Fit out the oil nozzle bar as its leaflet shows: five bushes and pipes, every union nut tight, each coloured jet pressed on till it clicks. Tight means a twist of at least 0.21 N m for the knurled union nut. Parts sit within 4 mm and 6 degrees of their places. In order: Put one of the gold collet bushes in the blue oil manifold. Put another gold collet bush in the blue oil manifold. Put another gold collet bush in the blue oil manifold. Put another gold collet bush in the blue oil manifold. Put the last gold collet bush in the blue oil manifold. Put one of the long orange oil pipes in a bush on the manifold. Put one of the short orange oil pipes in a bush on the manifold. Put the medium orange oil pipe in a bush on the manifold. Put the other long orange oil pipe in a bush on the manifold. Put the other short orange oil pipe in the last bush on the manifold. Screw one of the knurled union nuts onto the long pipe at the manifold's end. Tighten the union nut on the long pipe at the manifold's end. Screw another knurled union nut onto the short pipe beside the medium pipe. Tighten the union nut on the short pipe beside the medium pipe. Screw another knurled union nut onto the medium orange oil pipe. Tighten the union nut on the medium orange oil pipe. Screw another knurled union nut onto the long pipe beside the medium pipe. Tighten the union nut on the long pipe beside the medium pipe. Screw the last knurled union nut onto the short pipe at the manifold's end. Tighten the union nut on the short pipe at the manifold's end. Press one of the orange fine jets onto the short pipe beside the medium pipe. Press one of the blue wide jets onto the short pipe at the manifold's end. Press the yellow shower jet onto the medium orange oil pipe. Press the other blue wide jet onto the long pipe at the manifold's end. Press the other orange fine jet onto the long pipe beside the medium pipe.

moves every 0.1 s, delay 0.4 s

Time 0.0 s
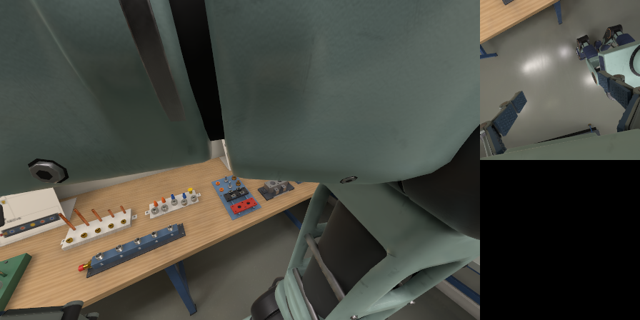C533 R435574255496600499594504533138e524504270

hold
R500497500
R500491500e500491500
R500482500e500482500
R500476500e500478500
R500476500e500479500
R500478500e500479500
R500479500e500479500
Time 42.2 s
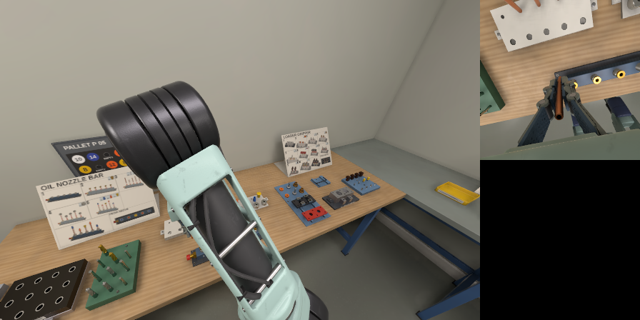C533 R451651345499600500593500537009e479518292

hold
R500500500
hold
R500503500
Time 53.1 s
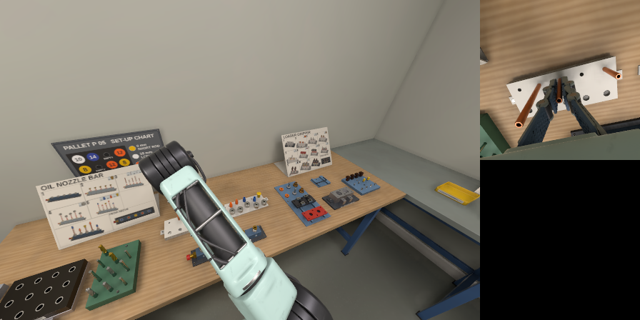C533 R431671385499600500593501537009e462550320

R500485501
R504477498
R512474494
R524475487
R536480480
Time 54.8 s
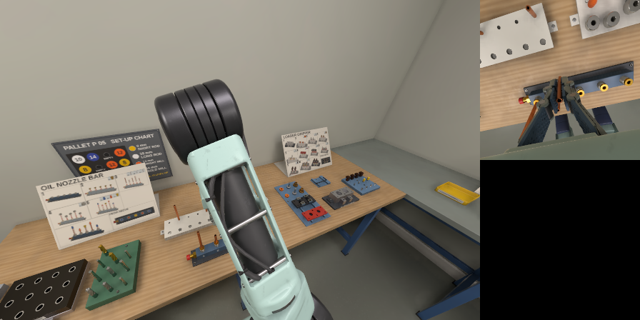C533 R475653361499600501593501537009e487518302

hold
hold
R500500500
R500501500
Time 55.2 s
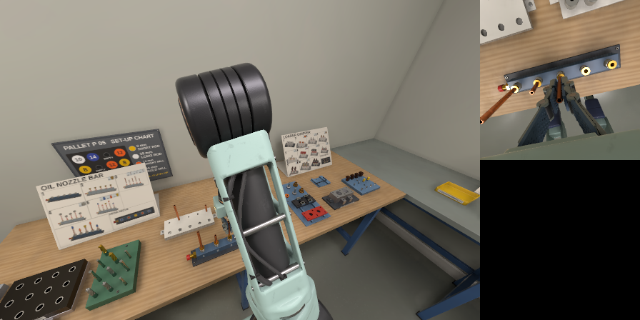C533 R487654352499600500593501537009e494514299

R500504500
R500507500
R500507500
R500507500
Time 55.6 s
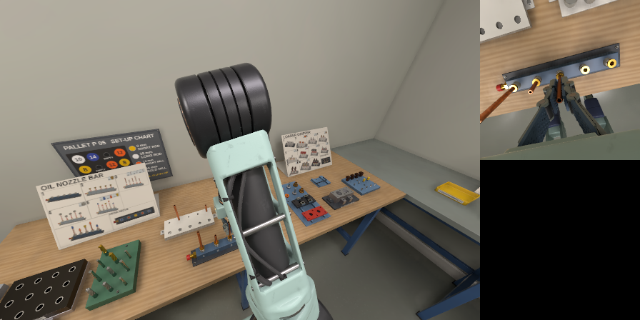C533 R488654352500600500593500537009e494514299

R501508500
R501510500
R500509500
R500505500
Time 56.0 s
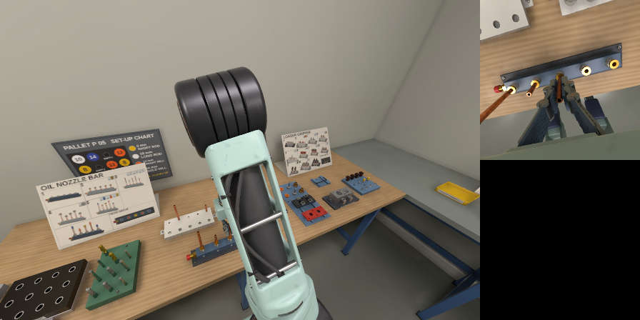C533 R488657352500600500593500537009e493515301

R500502500
hold
hold
R500502500500500500518
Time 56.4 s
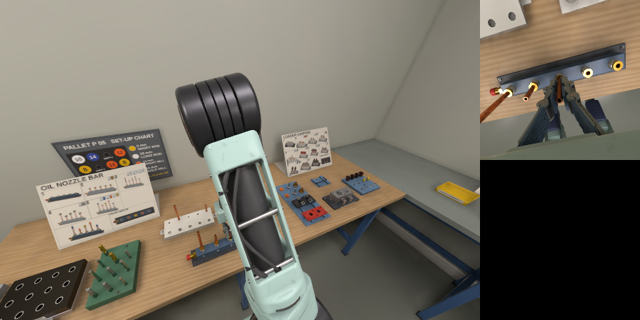C533 R488660352500600500593500537009e492517304

hold
hold
hold
hold
hold
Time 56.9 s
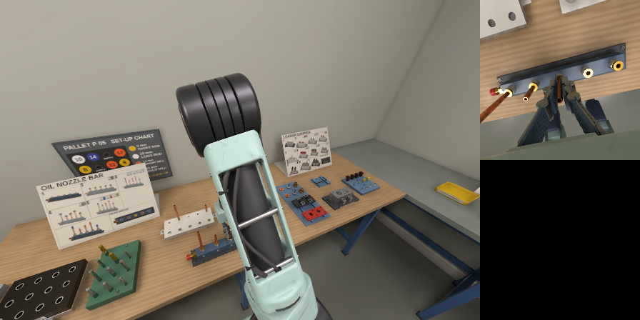C533 R488661352499600500593501537014e492517304

R497498506
R493494516
R485490523
R476487525
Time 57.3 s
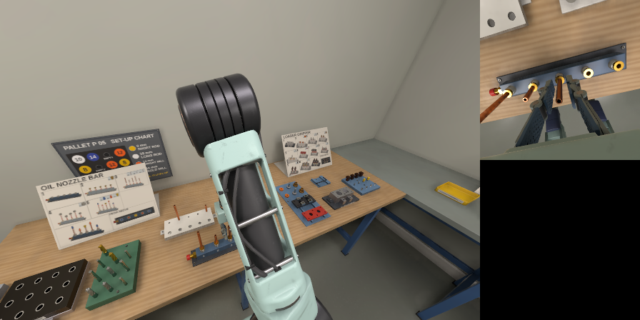C533 R488661352499600500593500537027e492517304

R466487516
R458490500e481502488
R454494485
R452498478
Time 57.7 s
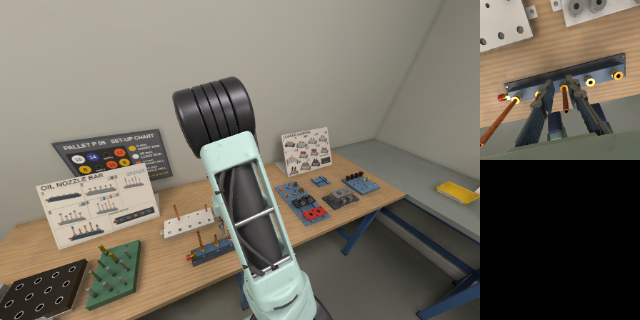C533 R483658359499600500593501537027e490518305

R453502479
R453506483
R452511491
R453514503
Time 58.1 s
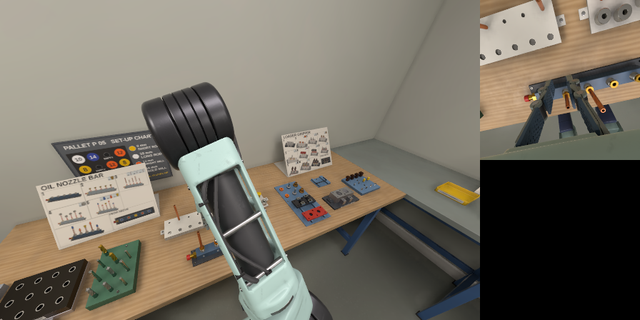C533 R465654357500600500593500537027e483519302

R456516515
R461517526
R467517534
R471517540
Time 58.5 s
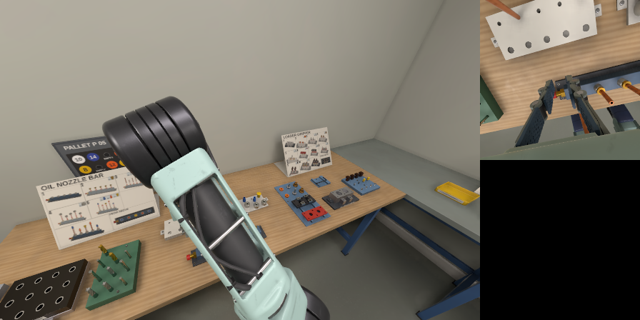C533 R444657352500600500593500537027e474523298

R478515540
R483513537e489531521
R487510531
R491507525
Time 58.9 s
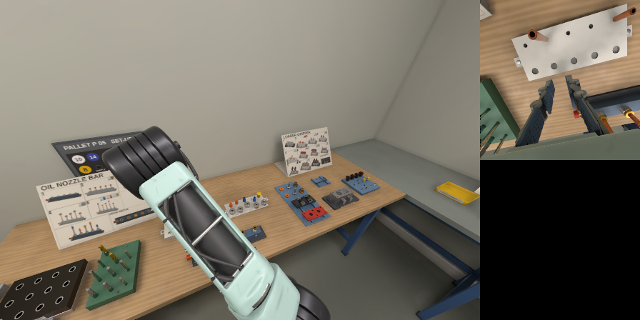C533 R428665364500600499593500537027e463536305

R495504517
R498502508
hold
hold
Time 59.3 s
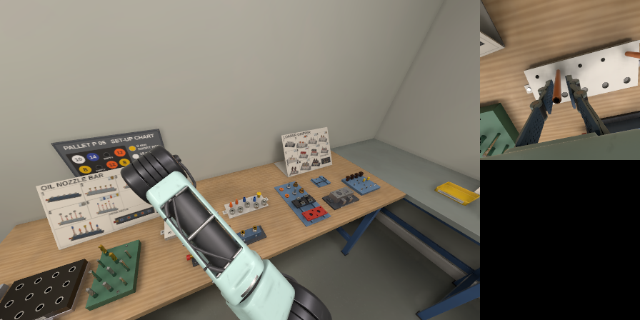C533 R421670378500600499593500537027e457550315

hold
R500500499500500500473
hold
R500499500
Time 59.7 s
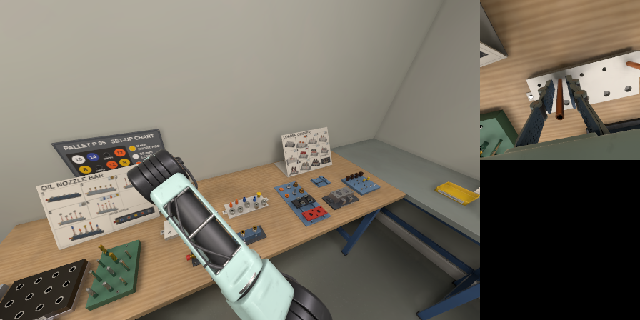C533 R420671381499600500593501537027e457553317

hold
hold
hold
R500495500
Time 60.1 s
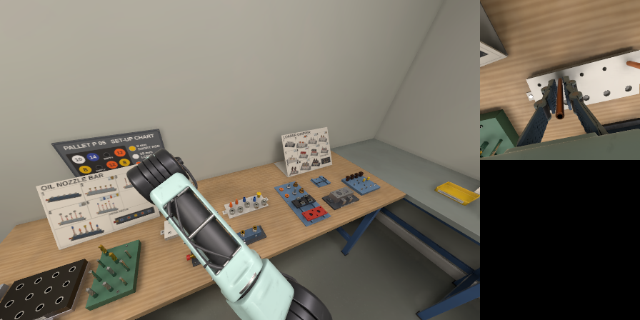C533 R420671381499600500593501537010e457553317

R500486500
R504478499
R512476497
R524478494
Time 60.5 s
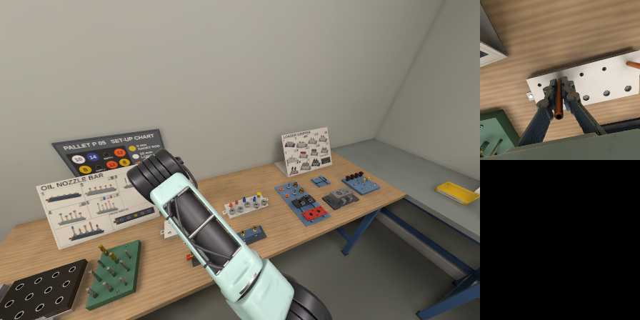C533 R420670381499600500593501537009e457553317

R537482491
R546486489
R549490488
R549492488
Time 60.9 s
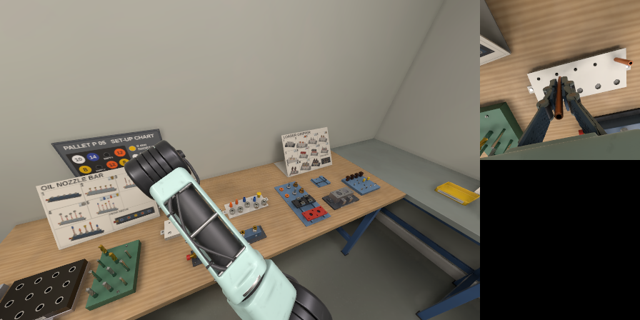C533 R423662380499600500593501537009e460547315

R549493487
R550494487
R549495487
R549496488
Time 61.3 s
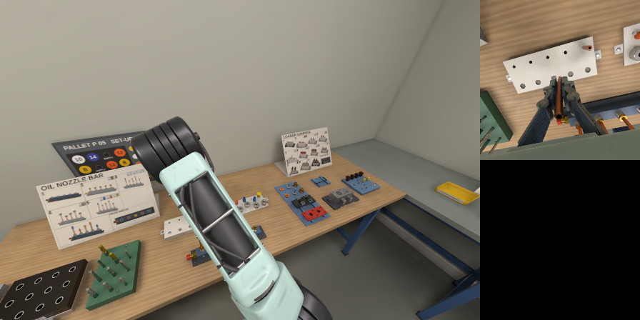C533 R443656375499600500593501537009e469534311

R549497487e521485492
R550497486e520487492
R549498486
R549499485
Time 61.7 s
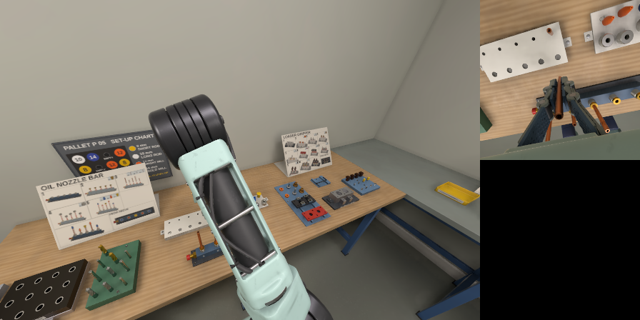C533 R464654370499600500593501537009e480524308

R548500484
R541502485
R529504488
R516504492500500499500
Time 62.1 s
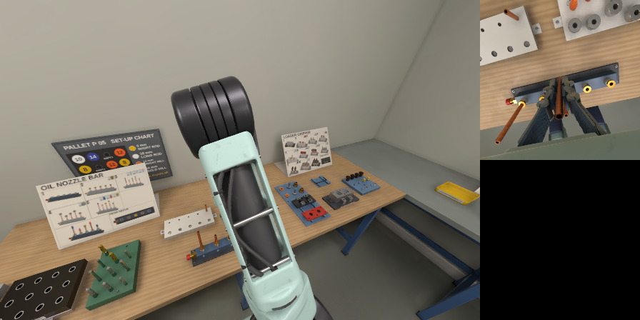C533 R486652364499600500593501537009e490518305

R506502496
hold
hold
R500504500
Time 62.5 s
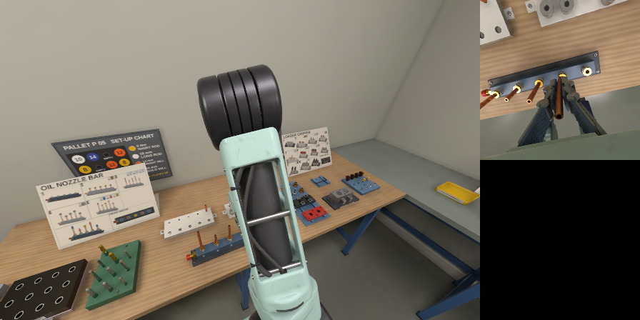C533 R501653358499600500593501537009e499514304

R500507500
R500508500
R500506500
R500507500
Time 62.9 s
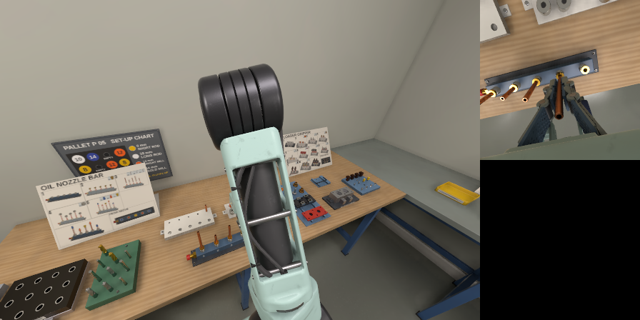C533 R502654357500600500593500537009e499514303

R500509500
R500509500
R500507500
R500504500
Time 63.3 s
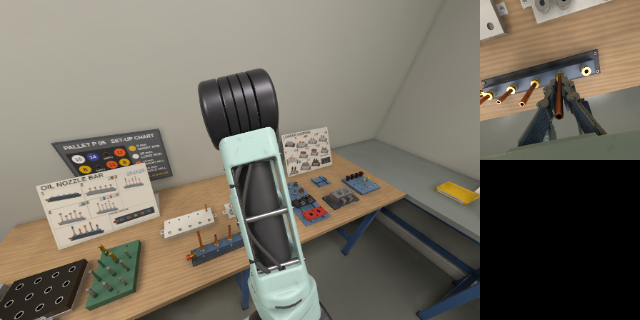C533 R502657357500600500593500537009e498516306

hold
hold
R500502500500500500518
hold
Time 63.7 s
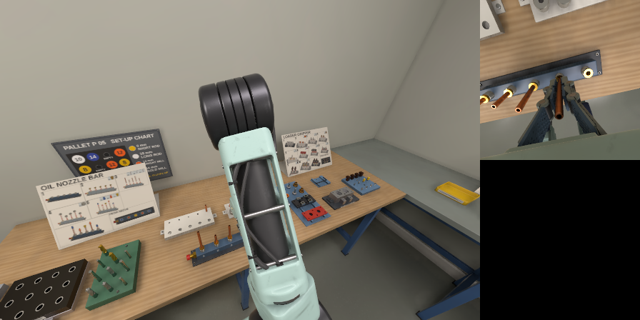C533 R502660357500600500593500537009e498517309

hold
hold
hold
hold
R497498506
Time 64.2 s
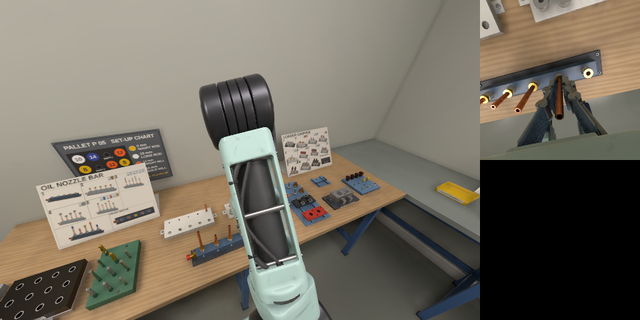C533 R502661357500600500593500537017e498517309

R493495515
R487491525
R479488533
R469490529
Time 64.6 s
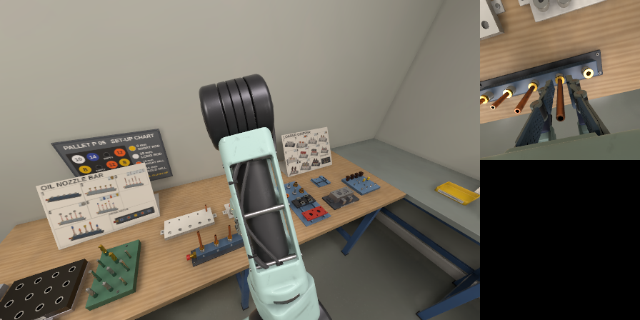C533 R502661357500600500593500537027e498517309

R458495517
R452502505
R450508499
R453514503e473515502
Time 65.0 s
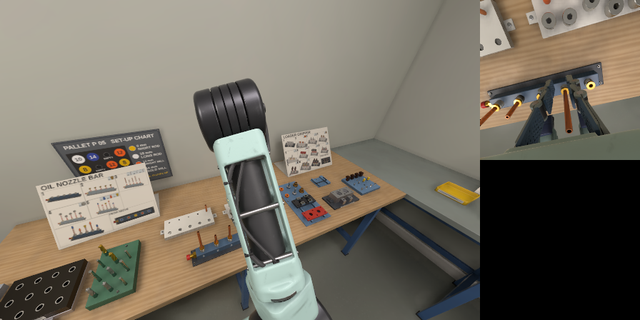C533 R497657367500600500593500537027e495520311

R457517512
R462519523
R468519532
R475517536
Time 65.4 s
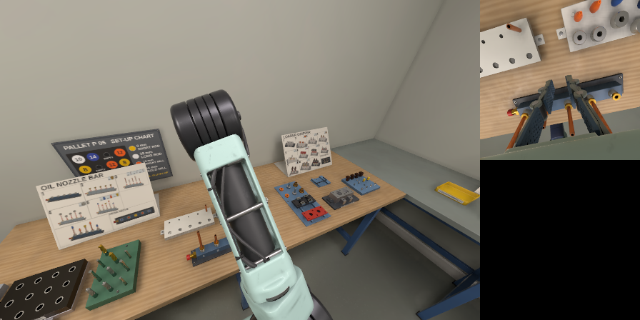C533 R477658371500600500593500537027e485524312

R481513534
R488509528
R491507523
R494504515
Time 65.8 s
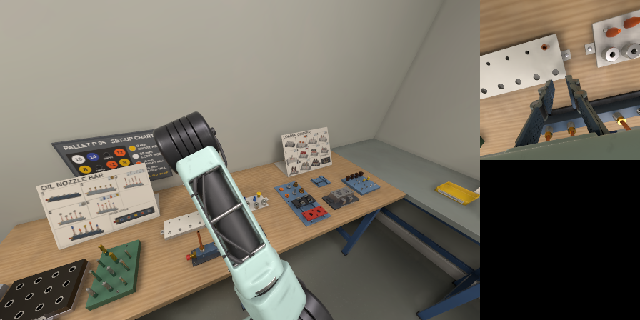C533 R460665380500600500593500537027e474535318

R498501507
hold
R500500500
hold
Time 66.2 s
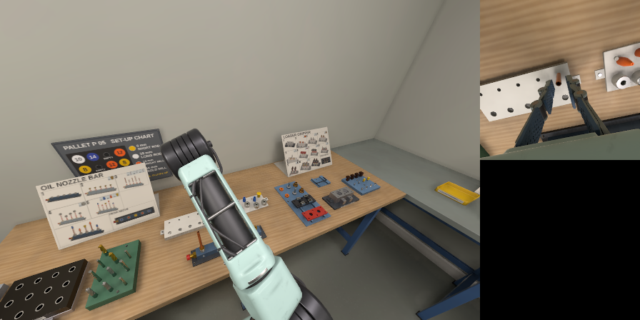C533 R454670393500600499593500537027e471546326

R500500500500500500473
hold
hold
hold
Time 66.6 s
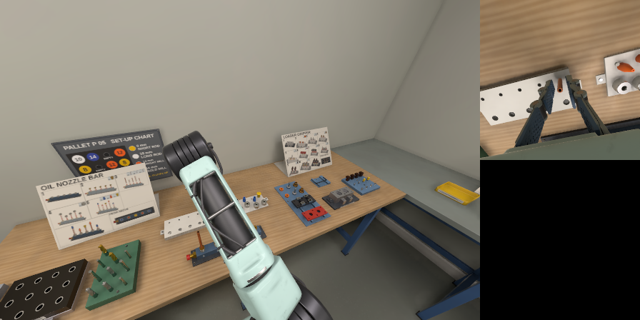C533 R453670394499600500593501537027e472547327

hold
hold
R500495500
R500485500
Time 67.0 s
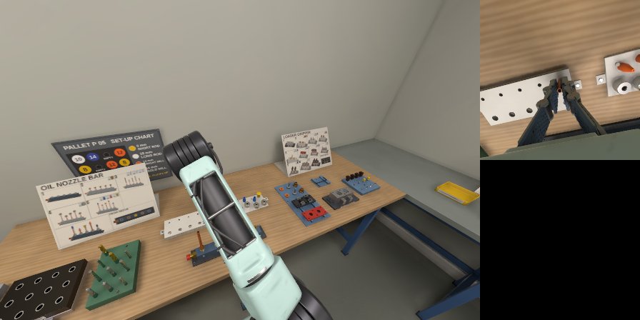C533 R453670394499600500593501537009e472547327

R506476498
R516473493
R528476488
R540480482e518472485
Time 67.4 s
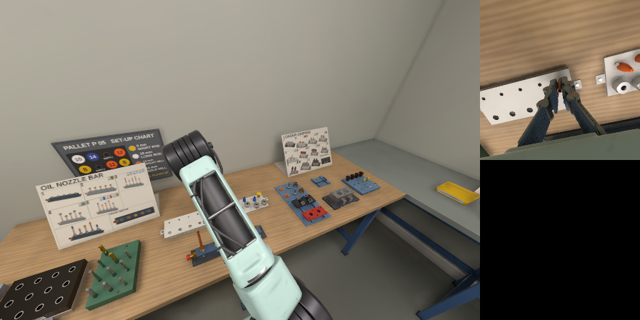C533 R453669394499600500593501537009e472547327

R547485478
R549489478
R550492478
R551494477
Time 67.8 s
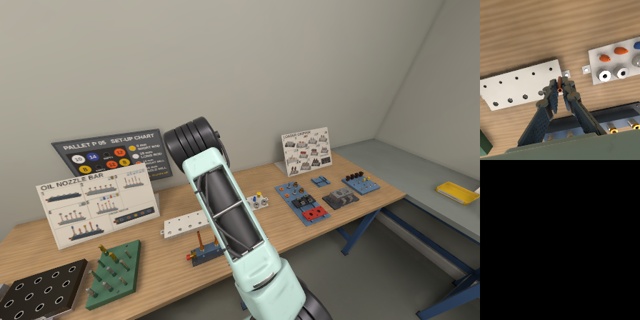C533 R462658391499600501593501537010e476537322

R550495476
R549496476
R549497476
R550499475
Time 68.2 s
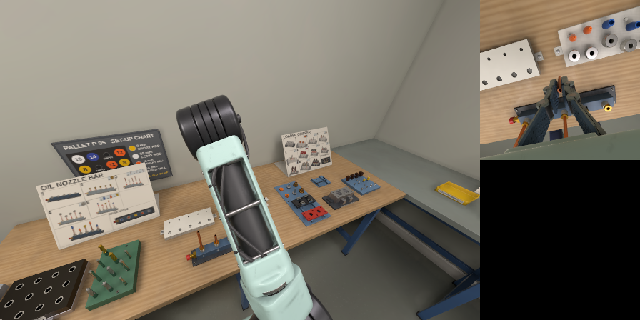C533 R484654381499600501593501537009e487526316

R543501476
R530504480
R517504487
R507503495
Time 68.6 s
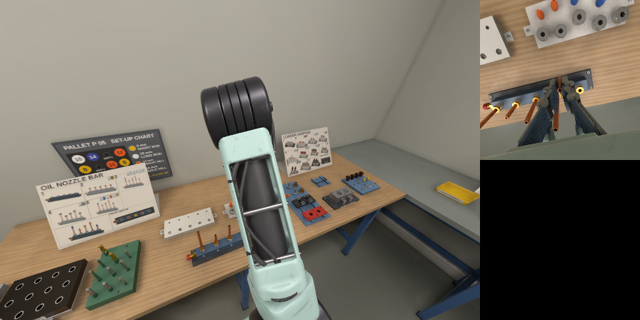C533 R505652370499600501593501537009e498518311

hold
hold
hold
R500503500
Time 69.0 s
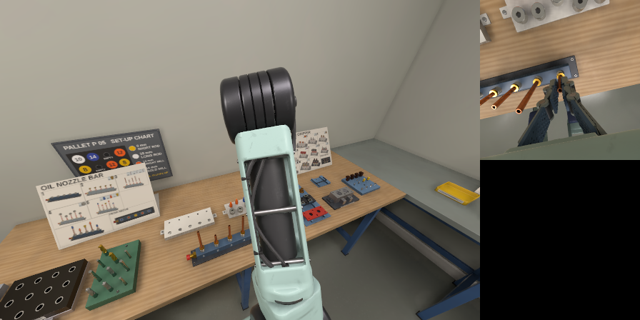C533 R516653363499600500593501537009e505515308

R500506500
R500507500
R500506501
R500507500
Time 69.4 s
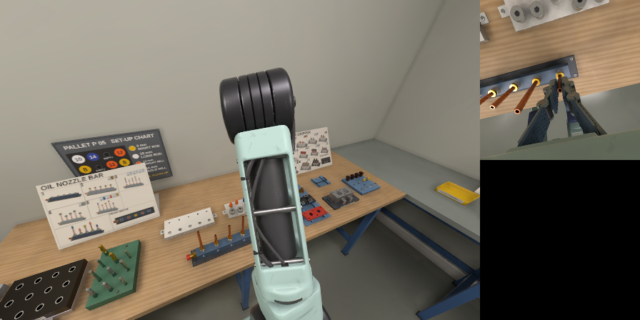C533 R516654363500600500593500537009e505515309

R500509500
R500509500
R500508500
R500504500
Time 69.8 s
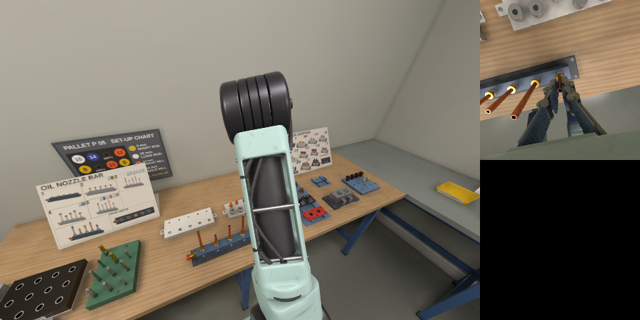C533 R516657363500600500593500537009e504517311

hold
hold
R500501500500500500535
hold
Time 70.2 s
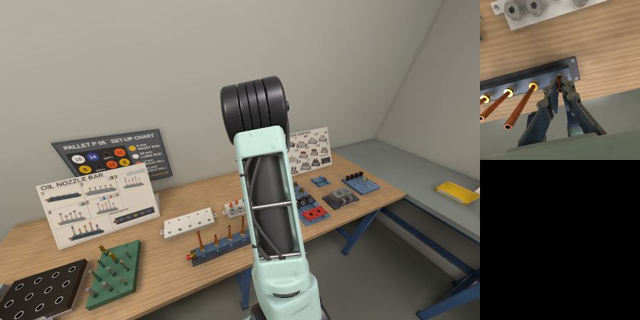C533 R516660363500600500593500537009e504518314

hold
hold
hold
hold
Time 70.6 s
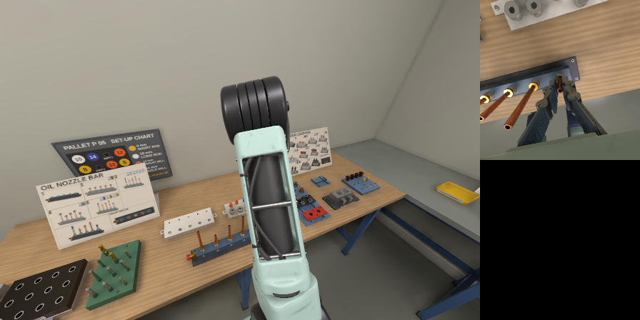C533 R516660363500600500593500537016e504518314

R498498505
R495496514e492503503
R490495524500491500500
R484497533500475500500
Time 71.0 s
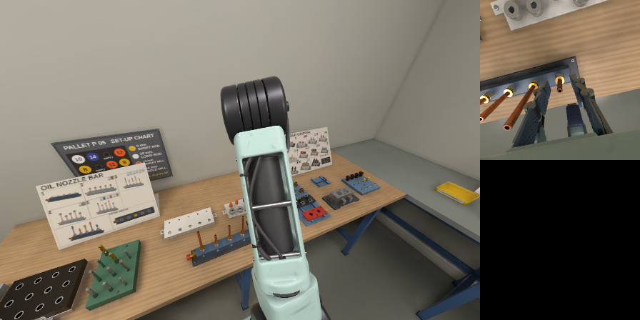C533 R516660363500600500593500537044e504518314

R481500539500464500500
R479503541500461500500
R478505540501461500500
R479508539501461500500
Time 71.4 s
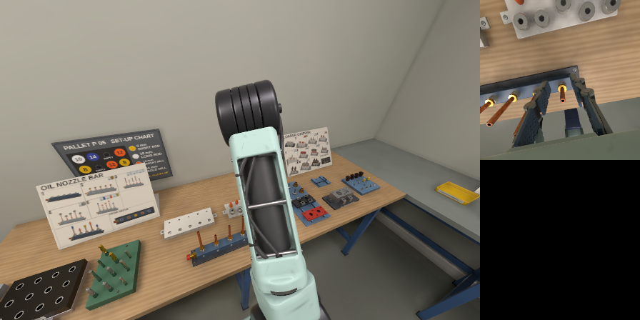C533 R513659371500600500589500546044e502520315

R482510535501465500500
R487512526501473501500
R492509516501482501500
R497504507
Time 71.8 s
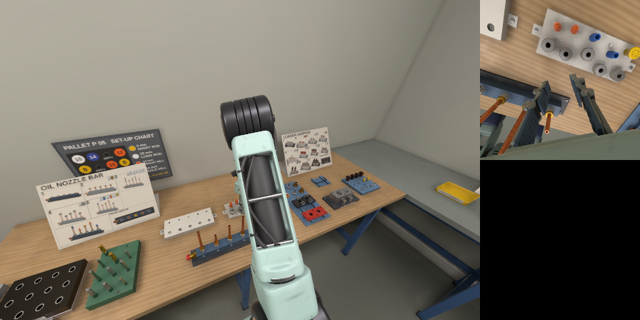C533 R504660388500600500548500588044e502527325

R499500501501499500500
R500500499
hold
hold
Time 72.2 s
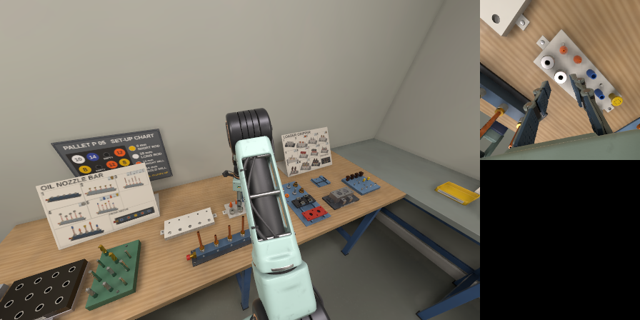C533 R499664398499600499514501599044e503535333

R501509500
R501518501
R500521501
R500517500
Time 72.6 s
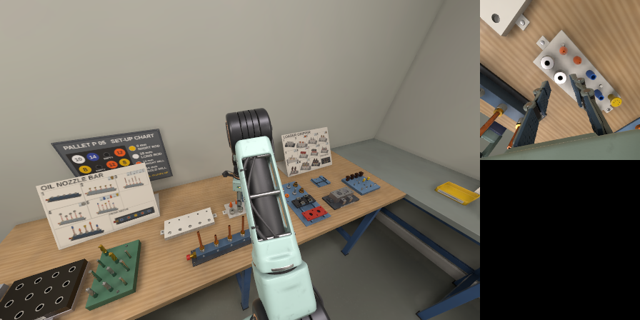C533 R499664398499600500514500599044e503535333

R500513499
R500509500
R500505500
R500502500e496501500
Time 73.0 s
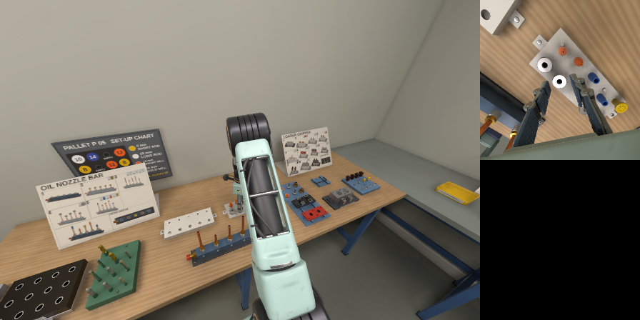C533 R499671398499600500515500599044e503538336

hold
hold
R500500500500500500460
R500500500500500500460
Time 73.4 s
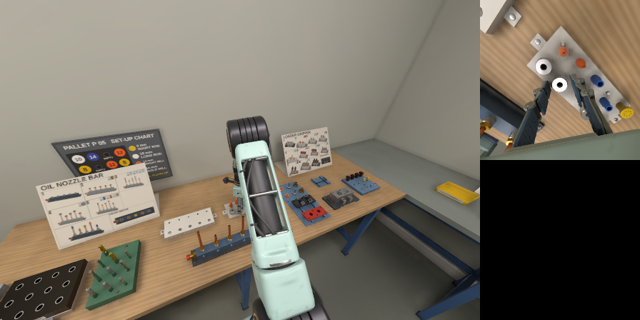C533 R499675398499600500515500599044e503541338

R500500500500500500460
R500500500500500500464
hold
hold
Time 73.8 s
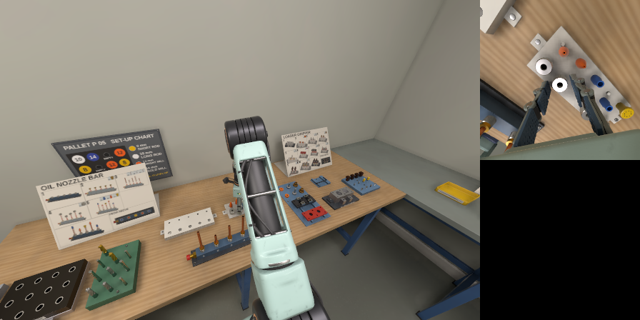C533 R499675398499600500515500599041e502541338

R500498500
R500489500
R500479499500498500500
R496471494500491500500
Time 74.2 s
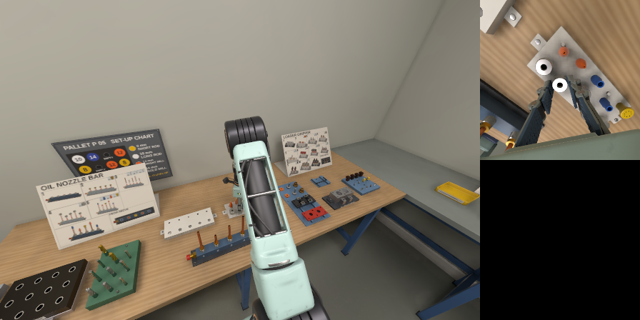C533 R499675398499600500515500599031e502541338

R490467488500482500500
R482466479500473500500
R476467471499468500500
R473469466499466499500
